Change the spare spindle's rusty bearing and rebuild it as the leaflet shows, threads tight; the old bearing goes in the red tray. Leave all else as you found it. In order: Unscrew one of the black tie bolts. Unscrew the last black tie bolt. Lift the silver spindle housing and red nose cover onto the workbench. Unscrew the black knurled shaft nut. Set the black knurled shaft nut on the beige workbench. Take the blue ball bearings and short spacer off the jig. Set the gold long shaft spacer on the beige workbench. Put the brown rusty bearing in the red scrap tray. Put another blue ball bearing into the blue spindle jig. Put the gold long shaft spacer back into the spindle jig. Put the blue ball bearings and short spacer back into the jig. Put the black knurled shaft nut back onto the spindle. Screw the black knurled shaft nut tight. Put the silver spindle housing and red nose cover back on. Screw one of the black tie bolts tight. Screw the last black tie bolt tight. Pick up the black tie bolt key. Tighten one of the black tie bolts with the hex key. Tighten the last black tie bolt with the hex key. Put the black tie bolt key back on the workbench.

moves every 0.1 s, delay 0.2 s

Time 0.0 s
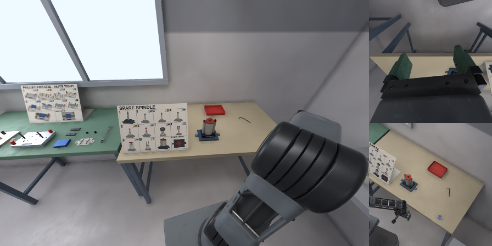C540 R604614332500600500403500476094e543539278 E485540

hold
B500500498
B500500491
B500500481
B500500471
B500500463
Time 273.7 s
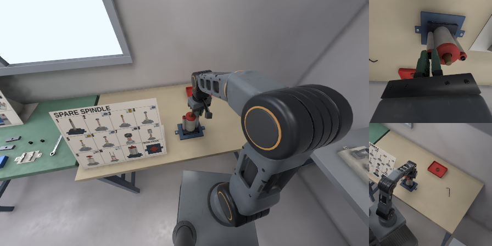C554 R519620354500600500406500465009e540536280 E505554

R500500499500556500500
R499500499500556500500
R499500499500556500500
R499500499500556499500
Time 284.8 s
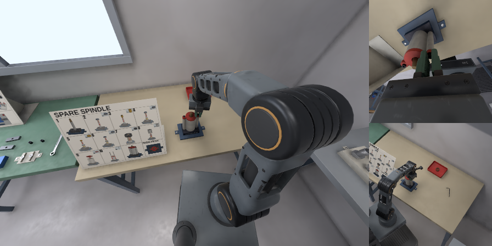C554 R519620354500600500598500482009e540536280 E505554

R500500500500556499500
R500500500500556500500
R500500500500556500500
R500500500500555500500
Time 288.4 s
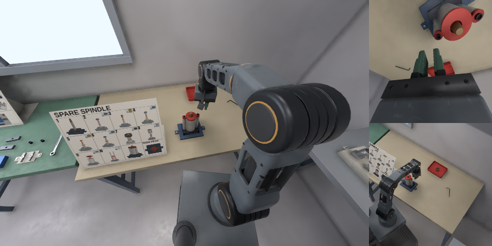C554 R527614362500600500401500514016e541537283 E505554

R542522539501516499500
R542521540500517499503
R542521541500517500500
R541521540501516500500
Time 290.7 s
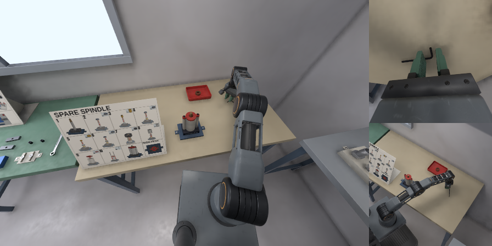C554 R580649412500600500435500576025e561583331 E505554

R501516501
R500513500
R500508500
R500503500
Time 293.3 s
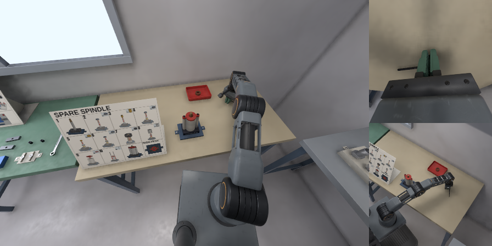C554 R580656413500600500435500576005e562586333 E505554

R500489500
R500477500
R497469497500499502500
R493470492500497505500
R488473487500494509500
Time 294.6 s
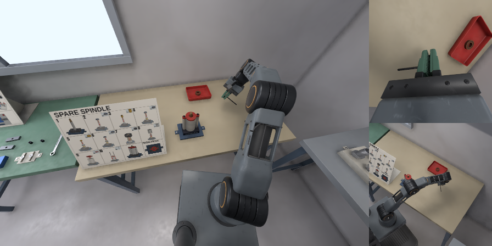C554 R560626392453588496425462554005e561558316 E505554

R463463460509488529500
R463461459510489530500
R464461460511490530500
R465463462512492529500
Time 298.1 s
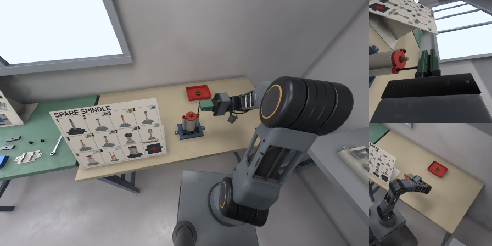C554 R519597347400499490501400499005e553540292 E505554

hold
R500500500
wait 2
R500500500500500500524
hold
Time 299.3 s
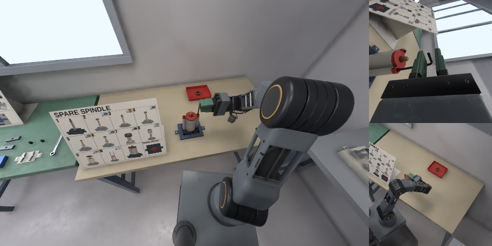C554 R519597347400500491500400500026e553540292 E505554

R500500500501500496500
R499501500502500487500
R499501499503500478500
R499501499503501471500
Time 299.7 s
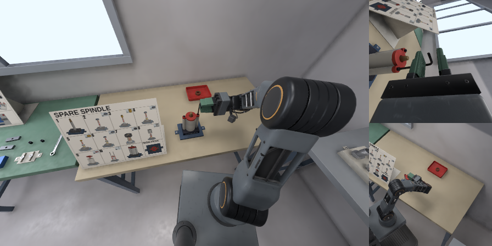C554 R519597347401504491496400499029e553540291 E505554

R500500500504501468500
R501500500504500466500
R501502500504500466500
R501502501505501467500
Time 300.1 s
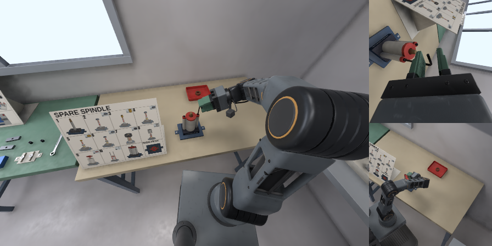C554 R519598347412546492454411495029e549535279 E505554

R501503501506501467500
R500504501506501467500
R500506502506501467500
R500509503507502467500
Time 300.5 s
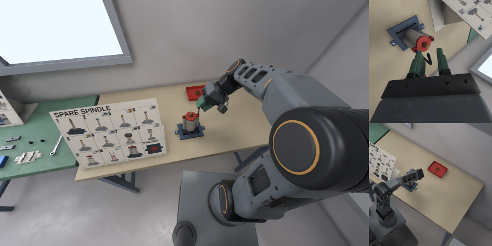C554 R519599347444583498417444490029e546533268 E505554

R501511505507502470500
R501511505506502475500
R501508504504502482500
R501504502
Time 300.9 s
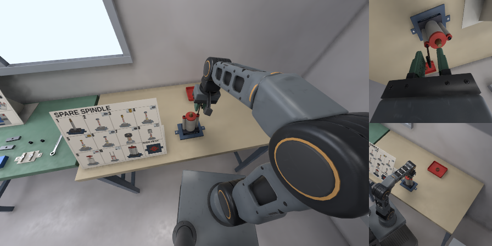C554 R519603349487599508401488490029e544533265 E505554

R501501501501500498500
hold
hold
hold
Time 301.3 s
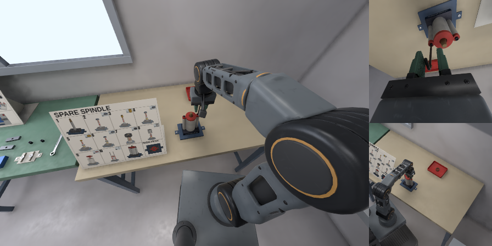C554 R519605350499599511400500491029e544533266 E505554

hold
hold
R500500499499500500500
R500501499499499500472
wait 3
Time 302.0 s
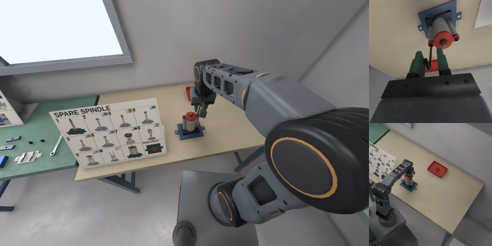C554 R519605349499599510400500490029e544533266 E505554

hold
hold
hold
hold
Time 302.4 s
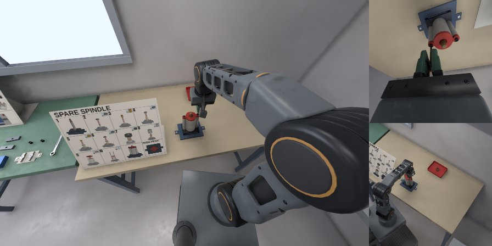C554 R519605349499599510401500490005e544533266 E505554

R500500500499500500500
R500500501497500499500
R500500503495500499500
R500500504493500499500
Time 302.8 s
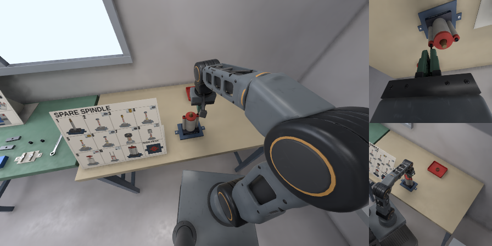C554 R519605349499600509401500490005e543533266 E505554

R500500503494500500500
R500500502496500500500
hold
hold
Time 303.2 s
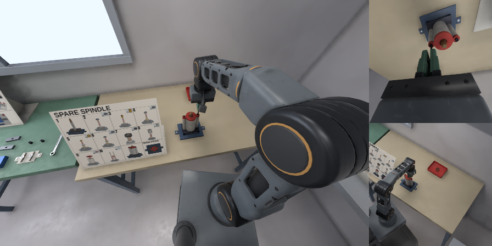C554 R519605351499600500401500490005e542534271 E505554

hold
R499501500500508500500
R498501500500516500500
R498501500500518500500
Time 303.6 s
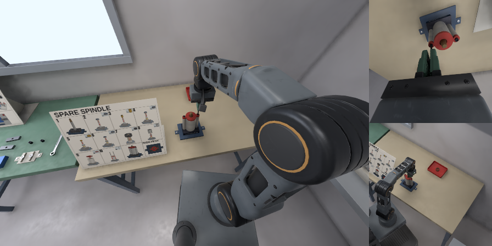C554 R519605351500600500400500491005e542534272 E505554

R498501500500518500500
R498501500500519500500
R498501501500520500500
R498501501500520500500
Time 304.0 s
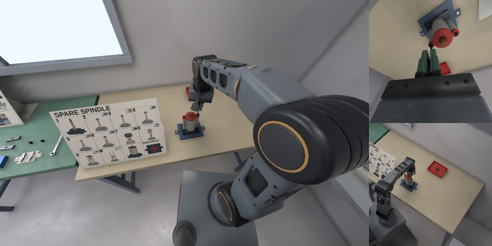C554 R518605351500600500401500517005e542534272 E505554

R498501501500519500500
R499501501500515500500
R499501500500511500500
R500501500500508500500
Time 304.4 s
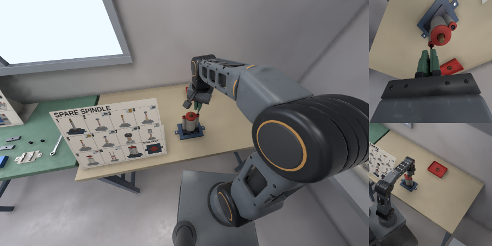C554 R518605351500600500409500541005e542534273 E505554

R500501500500507500500
R500501500500508500500
R500501500500508499500
R500501500500508499500
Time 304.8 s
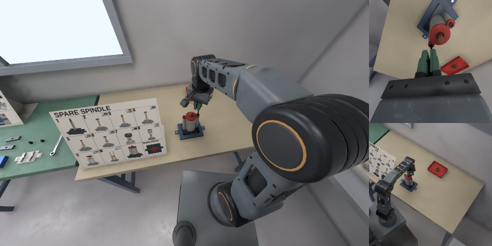C554 R517605351499600500414499550005e542534273 E505554

R500501500500508500500
R500501500500508500500
R500501500500508500500
R500501500500508499500
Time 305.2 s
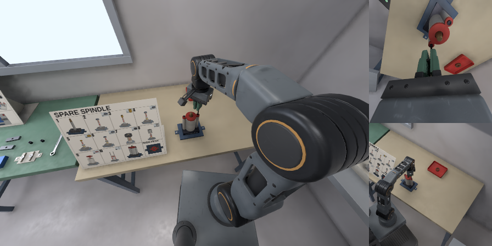C554 R517605351499600500418499558005e541534273 E505554

R500501500500508499500
R500501500500508500500
R500501500500509500500
R500501500500509499500
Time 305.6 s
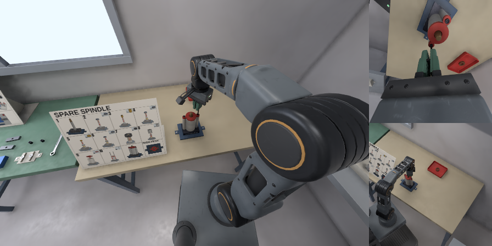C554 R517605352499600500424499565005e541534273 E505554

R500501500500508499500
R500501500500508499500
R500501500500509500500
R500501500500509500500
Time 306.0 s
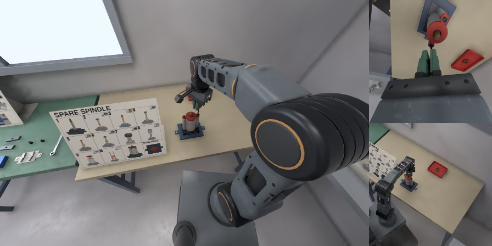C554 R517605352499600500430499571005e541534273 E505554

R500501500499509499500
R500501500499509499500
R500501500500509499500
R500500500500499500500
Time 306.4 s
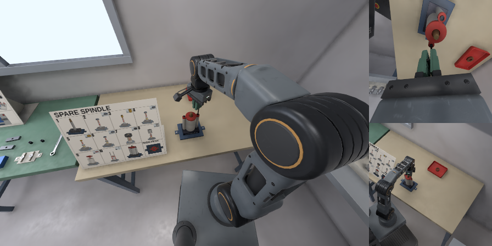C554 R517605352499600500437500578005e541534274 E505554

hold
hold
hold
hold
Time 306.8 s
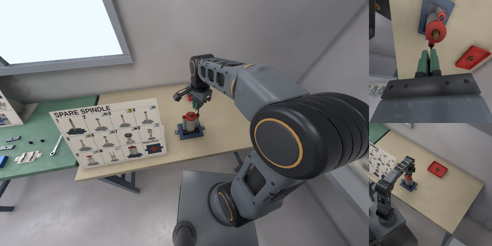C554 R517604352499600500437500578005e541534274 E505554

R500500500500496500500
R501499499500493499500
R501498499
R500497500500498500500
R500495500
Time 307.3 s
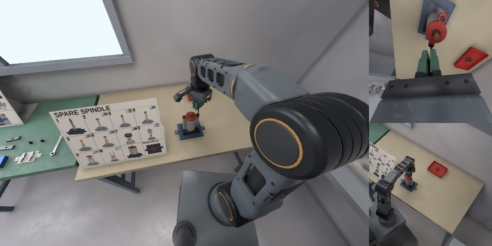C554 R517604352500600500433500574005e541534274 E505554

R500494500500499500500
R501492500500492500500
R501490499500483500500
R500488498500472500500
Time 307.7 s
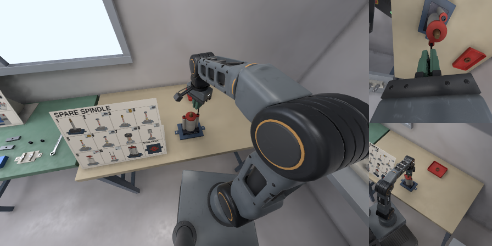C554 R517603352500600500432500573005e541534273 E505554

R498488498500464500500
R495492498500458500500
R491496497500453500500
R489499497500451500500
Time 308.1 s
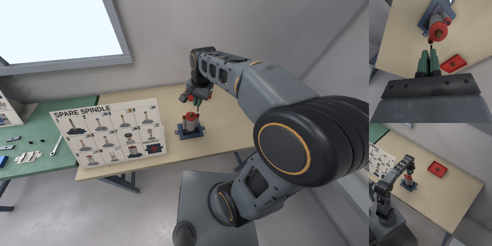C554 R517598351500600500409500542005e542534272 E505554

R489500497500451500500
R487500498499451500500
R485500499500452500500
R484500500500454500500
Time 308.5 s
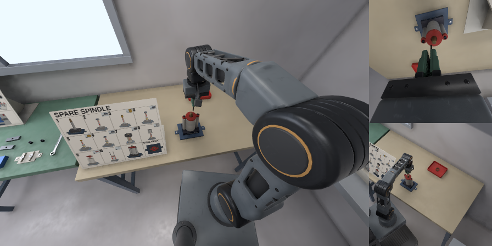C554 R512597350500600500404500473005e541534271 E505554

R484500500500456500500
R486502501500458500500
R490504501500462501500
R495506502500469501500
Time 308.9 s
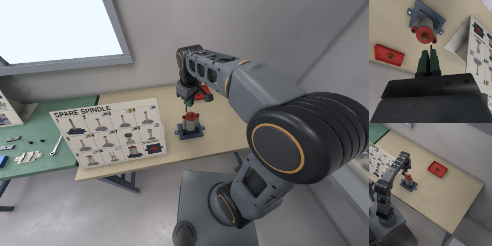C554 R506597350500600500443500418005e539534273 E505554

R499507502500478500500
R500505501500488500500
hold
hold
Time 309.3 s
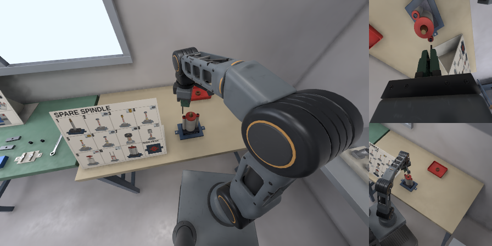C554 R503599350500600500483500401005e538535275 E505554

hold
hold
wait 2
R504502500500498500500
R506505500500497499500
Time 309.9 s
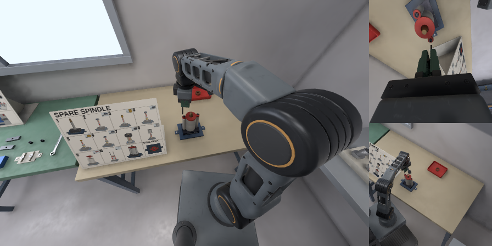C554 R503600351500600500490500401005e538535275 E505554

R505507500
R502507500
R501505500
hold
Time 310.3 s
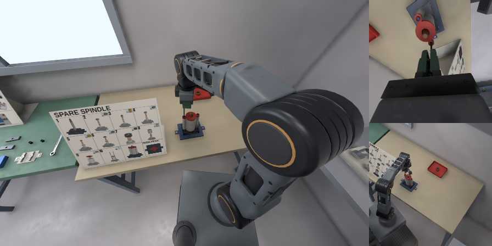C554 R505602351501600500492500400005e539535275 E505554

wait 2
R500500500
R499501500500499501500
R499502500
R500504500
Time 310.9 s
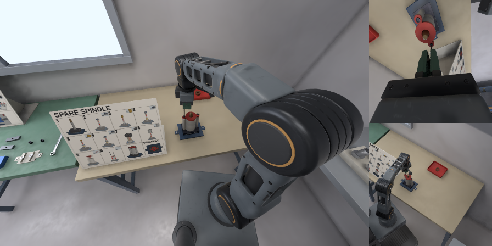C554 R505603351500600500492500400005e538535275 E505554

R500505500
R500506500
R500504500
R500500500
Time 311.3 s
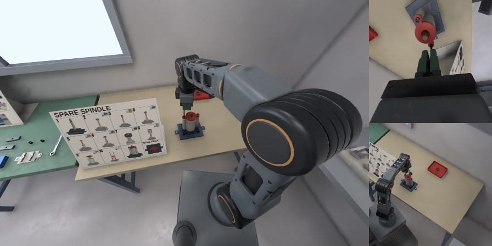C554 R505605351500600500493500400005e538535275 E505554

hold
hold
hold
hold
hold
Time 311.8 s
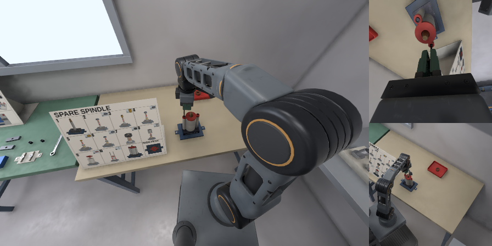C554 R505604351500600500493500400005e538535275 E505554

R500501499500508500500
R500501498499516500500
R499501498499518500500
R499501498500518500500
R499501498500518500500
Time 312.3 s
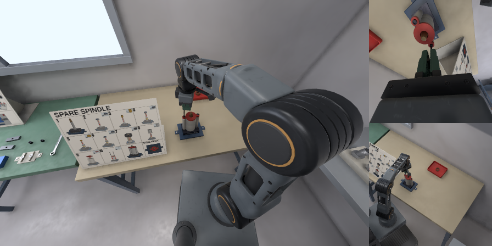C554 R505605350500600500478500402005e538535275 E505554

R499501498500519500500
R499501498500519500500
R499501498500519500500
R499501498500519500500
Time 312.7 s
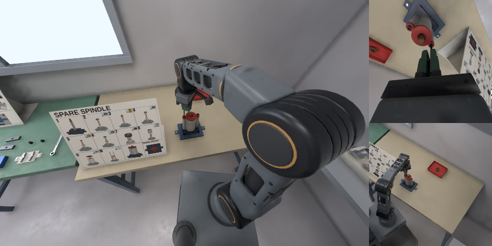C554 R504605349500600500454500411005e539535275 E505554

R499501498500519500500
R499501499500520500500
R498501499500520500500
R498501499500520500500
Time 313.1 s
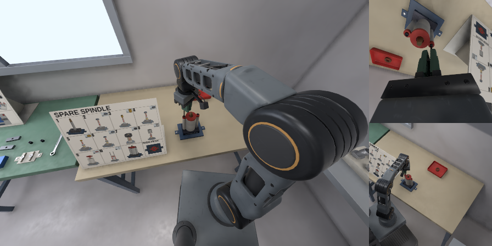C554 R504605349500600500432500427005e539535274 E505554

R498501499500519500500
R499501499500514500500
R499501500500510500500
R499501500500509500500
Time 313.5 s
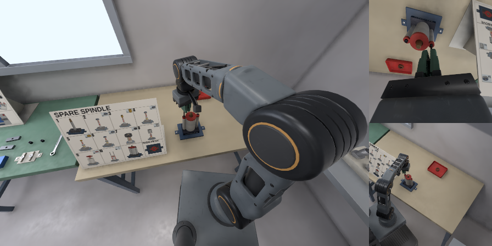C554 R503605348500600500415500447005e538535274 E505554

R499501500500508500500
R499501500500508500500
R499501500500508500500
R499501500500508500500
